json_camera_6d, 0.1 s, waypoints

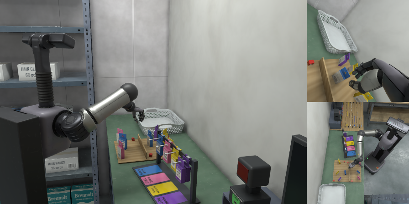R -90 118 1587, 13 93 36, 76 -32 56, 14, tips 12 26 104, 20 52 106, 5 53 106, -8 34 55. Base. Camera 721, 1 -97 -26
{"arm": {"position": [-0.090, 0.118, 1.587], "rotation": [-0.637, -0.200, 0.744, 0.760, -0.321, 0.565], "gripper": 0.014, "thumb": [0.012, 0.026, 0.104], "index": [0.020, 0.052, 0.106], "middle": [0.005, 0.053, 0.106], "ring": [-0.008, 0.034, 0.055]}, "base": [0.000, 0.000, 0.000]}

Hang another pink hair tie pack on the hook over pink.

{"arm": {"position": [-0.192, 0.140, 1.658], "rotation": [-0.735, -0.175, 0.655, 0.678, -0.209, 0.705], "gripper": 0.014, "thumb": [0.012, 0.027, 0.105], "index": [0.020, 0.052, 0.106], "middle": [0.005, 0.053, 0.106], "ring": [-0.008, 0.034, 0.055]}, "base": [0.001, 0.000, 0.000]}
